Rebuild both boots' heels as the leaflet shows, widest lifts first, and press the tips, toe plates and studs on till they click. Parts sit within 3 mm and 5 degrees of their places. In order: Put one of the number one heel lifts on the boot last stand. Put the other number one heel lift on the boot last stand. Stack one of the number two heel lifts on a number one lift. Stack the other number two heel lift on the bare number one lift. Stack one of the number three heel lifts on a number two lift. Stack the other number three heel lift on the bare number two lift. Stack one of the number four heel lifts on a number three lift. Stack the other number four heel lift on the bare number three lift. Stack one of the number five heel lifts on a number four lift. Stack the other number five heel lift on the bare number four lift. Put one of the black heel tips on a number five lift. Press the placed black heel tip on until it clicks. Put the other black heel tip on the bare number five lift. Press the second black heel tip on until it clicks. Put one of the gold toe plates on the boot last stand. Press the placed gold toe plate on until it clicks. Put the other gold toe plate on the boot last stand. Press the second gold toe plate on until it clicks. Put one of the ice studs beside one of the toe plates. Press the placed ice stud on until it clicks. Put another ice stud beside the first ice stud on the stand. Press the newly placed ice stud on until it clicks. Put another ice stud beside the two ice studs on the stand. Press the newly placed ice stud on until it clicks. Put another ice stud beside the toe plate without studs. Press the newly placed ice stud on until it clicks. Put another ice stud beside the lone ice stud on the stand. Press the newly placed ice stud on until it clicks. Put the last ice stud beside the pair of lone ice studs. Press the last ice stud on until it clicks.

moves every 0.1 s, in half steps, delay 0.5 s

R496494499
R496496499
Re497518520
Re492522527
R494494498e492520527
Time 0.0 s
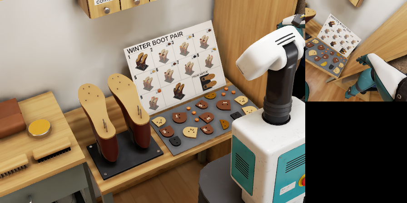C543 R606692519500600500454500589096t515488623i521606624m504606625r487607622l472604602e683682479

Re491516521
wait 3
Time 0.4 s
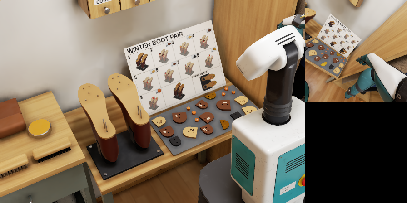C543 R606692519500600500454500589096t515488623i521606624m504606625r487607622l472604602e683684481

B499500503
B495501511
B489501524
B484502538
B479502549
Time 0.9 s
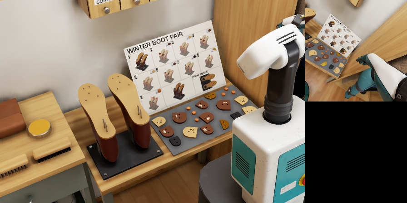C543 R606692519500600500454500589096t515488623i521606624m504606625r487607622l472604602e682686484

B474503559
B470503567
B469503572
B468502575
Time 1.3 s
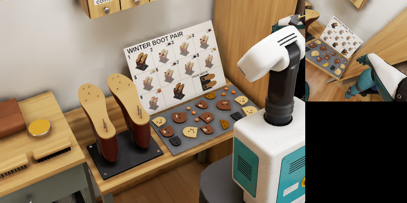C543 R600692517500600500448500585096t515488623i521606624m504606625r487607622l472604602e678686487

B468502575
B469503572
B471503566
B474502558
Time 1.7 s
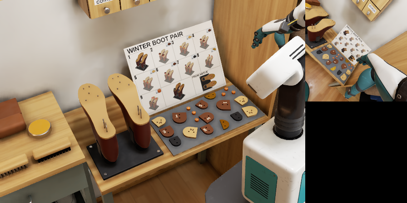C543 R585692509500600500432500573096t515488623i521606624m504606625r487607622l472604602e667686494

B479502548
B485502536
B491501523
hold
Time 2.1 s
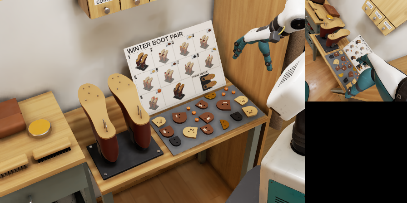C543 R570692497500600500418500557096t515488623i521606624m504606625r487607622l472604602e653686500

hold
hold
hold
hold
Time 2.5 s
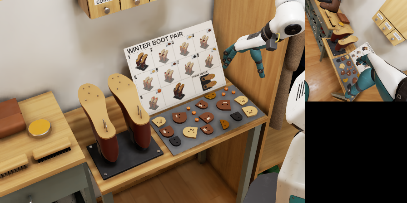C543 R564692489500600500412500548096t515488623i521606624m504606625r487607622l472604602e647686502

hold
R495496493
R490498490494498501500
R484502482490498503500
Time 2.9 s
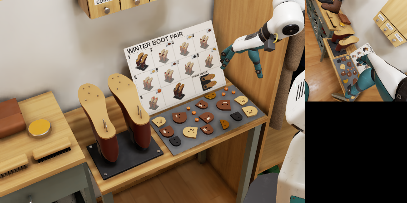C543 R563692490500600500412500547096t515488623i521606624m504606625r487607622l472604602e645686503

R479508475485498503500
R473512466479496504500e485516509
R468514459471496505500e483518509
R465516451465496505500e481522511
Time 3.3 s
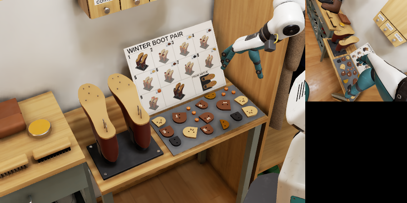C543 R563692489500600499412500547096t515488623i521606624m504606625r487607622l472604602e645686503

R461516443458496505500e478532511
R462516436451498504500e476534511
R461514430443500503500e474538513
R462510426438502501500e474548510
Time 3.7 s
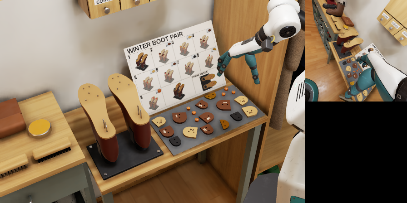C543 R558695483498599484410505544096t515488623i521606624m504606625r487607622l472604602e643688504

R463502424430506498500e478554508
R463494427423508494500e481558505
R464488433415512491500e483560499
R465480441409516486500e487562494
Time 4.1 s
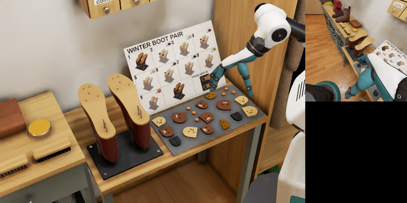C543 R551700470496588453410517539096t515488623i521606624m504606625r487607622l472604602e639694506

R464476456405518481500e492568491
R463472473400520474500e497570485
R461474492397524469500e503572480
R457480512392526462500e508572473
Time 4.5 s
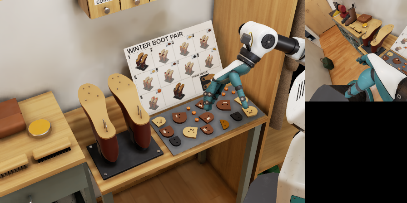C543 R545698454494552415412538529096t515488623i521606624m504606625r487607622l472604602e635705507

R454490535390526458500
R452508554387528453500
R454530571385528449500
R458556582384528446500
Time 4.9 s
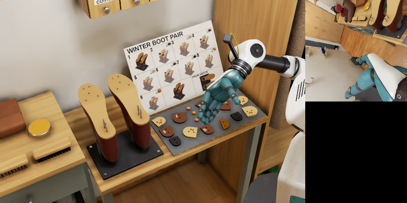C543 R539692448487496401422563508096t515488623i521606624m504606625r487607622l472604602e634715505

R464584589384528443500
R474610590382528442500
R488636585382530442500
R506660576382530442500
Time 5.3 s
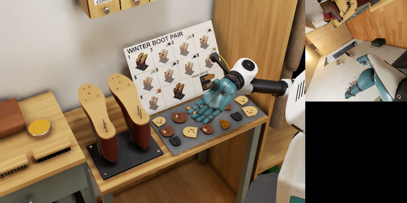C543 R528691460454432442445573459096t515488623i521606624m504606625r487607622l472604602e638733496

R524676560387530443500
R540690542387532443500
R558696521391534444500
R574692500396534445500
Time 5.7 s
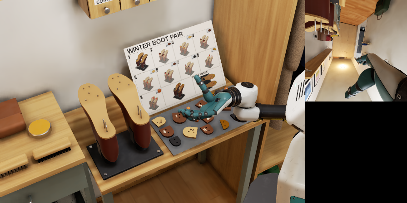C543 R521708479424435504456546422096t515488623i521606624m504606625r487607622l472604602e645742487

R587684480401534444500
R600672465406536445500
R608656451413538446500
R613634442422538448500
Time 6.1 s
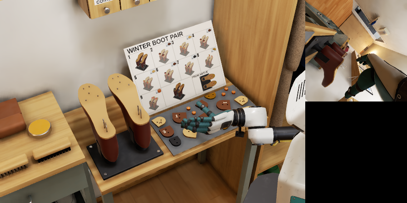C543 R527747493416494553447497415096t515488623i521606624m504606625r487607622l472604602e656746473

R611612438427536450500
R606590438439534454500
R599572441447532458500
R588554445456530462500
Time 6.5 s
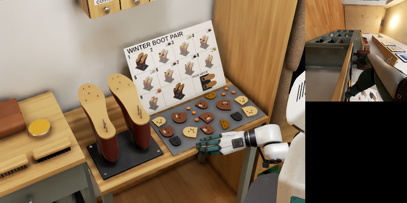C543 R547787489440561552422472444096t515488623i521606624m504606625r487607622l472604602e667744459

R578542450463526466500
R568532457470522471500
R554522464476518476500
R542514472481514479500
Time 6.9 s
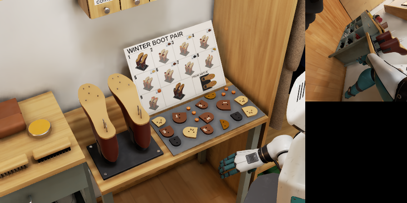C543 R571811476477594525404483478096t515488623i521606624m504606625r487607622l472604602e675739452

R530510478486510486500
R516504487493506492500
hold
R500498497
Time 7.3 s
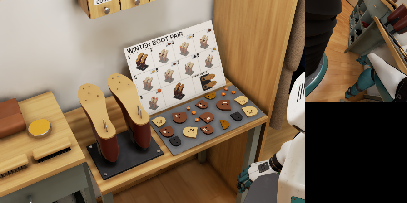C543 R588819465502600503400502498096t515488623i521606624m504606625r487607622l472604602e679734448

hold
hold
hold
hold
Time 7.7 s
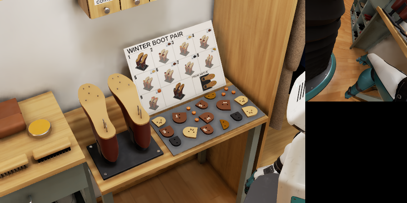C543 R594821461510599494401510504096t515488623i521606624m504606625r487607622l472604602e680732447

hold
R496496499
hold
hold
R498498499498500499500
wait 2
B500499503
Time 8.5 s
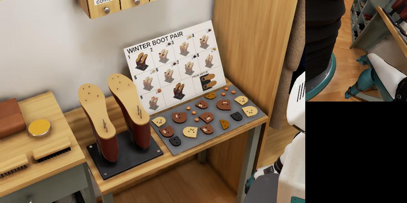C543 R594821461510599494401510504096t515488623i521606624m504606625r487607622l472604602e680732447

B502498512
B505496526
B507493540
B509491551
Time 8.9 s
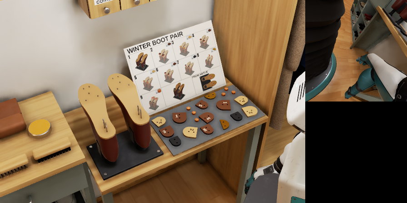C543 R594821461510599494401511503096t515488623i521606624m504606625r487607622l472604602e680732447

B511490561
B512489568
B513488572
B513488573
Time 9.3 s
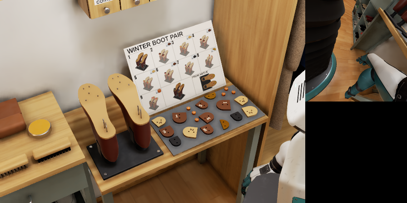C543 R589821463511599494401511498096t515488623i521606624m504606625r487607622l472604602e677732452

B513489572
B512490568
B511491559
B509492548
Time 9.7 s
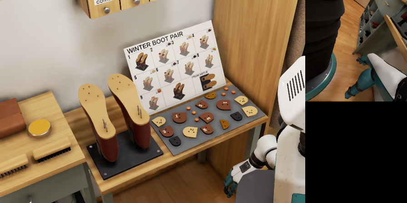C543 R570821467512599497403511477096t515488623i521606624m504606625r487607622l472604602e656732476

B506494536
B503496522
B501498509
hold
